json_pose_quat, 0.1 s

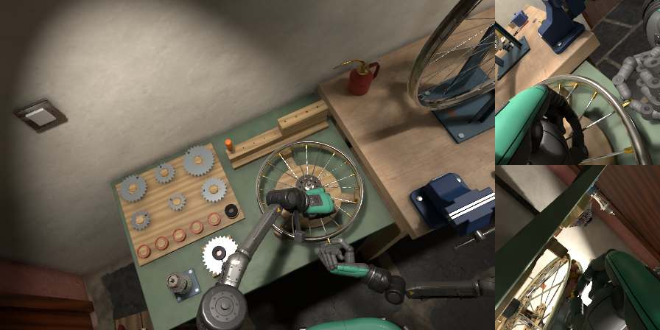R 459 79 80, 96 26 6, -26 97 -1, 0, tips 17 35 106, 19 54 108, 7 44 68, -10 41 60, -22 41 54. L 532 86 81, -3 -3 -100, -10 99 -3, 0, tips 18 -38 106, 19 -51 108, 6 -44 65, -10 -43 57, -21 -41 52. Base. Camera 250 218 1181, 40 5 -91, -12 -99 -11
{"right": {"position": [0.459, 0.079, 0.080], "rotation": [0.723, -0.093, 0.678, 0.090], "gripper": 0.000, "thumb": [0.017, 0.035, 0.106], "index": [0.019, 0.054, 0.108], "middle": [0.007, 0.044, 0.068], "ring": [-0.010, 0.041, 0.060], "little": [-0.022, 0.041, 0.054]}, "left": {"position": [0.532, 0.086, 0.081], "rotation": [0.017, 0.050, -0.998, 0.016], "gripper": 0.000, "thumb": [0.018, -0.038, 0.106], "index": [0.019, -0.051, 0.108], "middle": [0.006, -0.044, 0.065], "ring": [-0.010, -0.043, 0.057], "little": [-0.021, -0.041, 0.052]}, "base": [0.000, 0.000, 0.000]}

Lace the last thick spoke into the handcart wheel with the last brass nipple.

{"right": {"position": [0.463, 0.080, 0.081], "rotation": [0.727, -0.086, 0.676, 0.085], "thumb": [0.017, 0.037, 0.106], "index": [0.019, 0.052, 0.107], "middle": [0.006, 0.044, 0.068]}, "left": {"position": [0.531, 0.086, 0.081], "thumb": [0.018, -0.042, 0.105], "index": [0.020, -0.047, 0.106]}}
